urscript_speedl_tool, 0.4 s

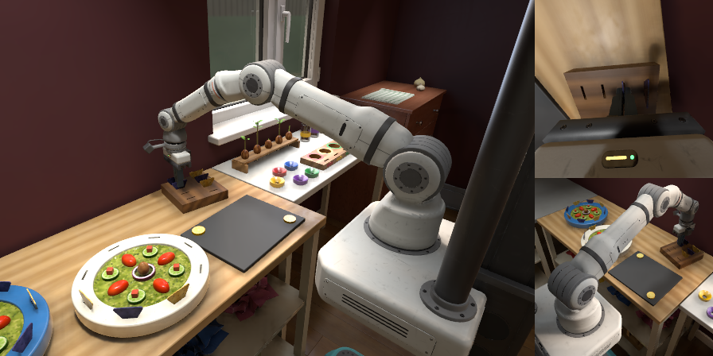R -284 551 1026, 1 100 -1, -62 1 78, 2. Base. Camera 1406, 1 45 89, 100 -3 0

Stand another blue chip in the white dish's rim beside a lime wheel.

speedl(in_tool([0.000, -0.001, -0.023, 0.00, 0.00, 0.00]), a=5)
rq_move(241)
set_base([0.000, 0.000, 0.000])
